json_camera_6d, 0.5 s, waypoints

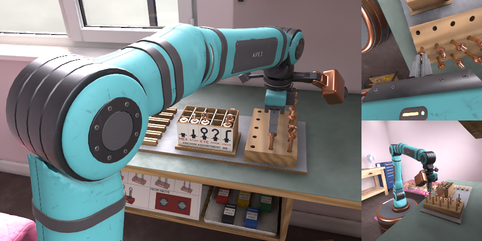R 247 17 868, 7 85 52, 30 -52 80, 5. Base. Camera 613, -6 -85 -53
{"arm": {"position": [0.247, 0.017, 0.868], "rotation": [-0.952, -0.103, 0.287, 0.297, -0.518, 0.802], "gripper": 0.005}, "base": [0.000, 0.000, 0.000]}

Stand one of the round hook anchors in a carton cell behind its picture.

{"arm": {"position": [0.245, -0.007, 0.854], "rotation": [-0.952, -0.106, 0.287, 0.299, -0.517, 0.802], "gripper": 0.000}, "base": [0.000, 0.000, 0.000]}
